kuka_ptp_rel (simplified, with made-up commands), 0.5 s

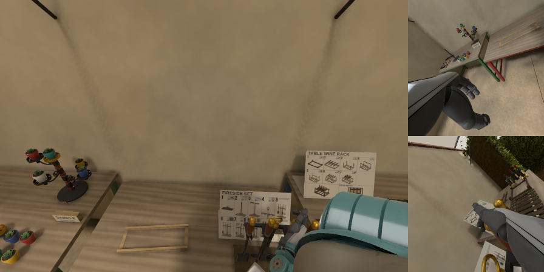R joints -28 18 6 70 90 66 50, 180 -592 1064, 82 -57 0, -57 -82 0, 0, tips 64 96 80, 23 80 105, 5 84 112. L joints -63 33 12 104 48 -8 -13, 95 420 983, 0 0 -100, -100 0 0, 49, tips 15 -15 124, 21 -79 126, 4 -79 125. Torso joints 626. Base. Head -41 33. Camera 81 -58 1705, 64 -55 -54, -65 -76 0

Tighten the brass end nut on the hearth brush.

R: PTP_REL {A1 -5.84, A2 17.24, A3 -18.14, A4 -12.10, A5 -23.57, A6 1.93, A7 34.56}
L: PTP_REL {A1 0.20, A2 0.15, A3 -0.17, A4 -0.26, A5 0.09, A6 0.07, A7 0.02}
